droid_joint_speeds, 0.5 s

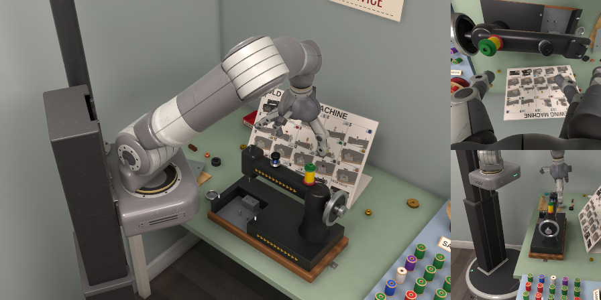R joints 54 44 80 123 -70 65 -83, 505 95 336, 7 7 -99, -52 86 3, 123, tips 0 -77 176, 30 125 157, 0 70 178, -30 125 157. Torso joints 862. Base. Camera -83 -1069 1321, 24 75 -62, 95 -32 -2

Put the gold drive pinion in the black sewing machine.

[-0.74, -0.04, -0.35, 0.05, -0.20, -0.32, 1.40, 0.43, 0.000, 0.024, 0.002, 0.000, 0.000, 0.000, 0.000, -0.039, 0.001, 0.000, 0.000, 0.000, 0.002, 0.000, 0.000, 0.000]
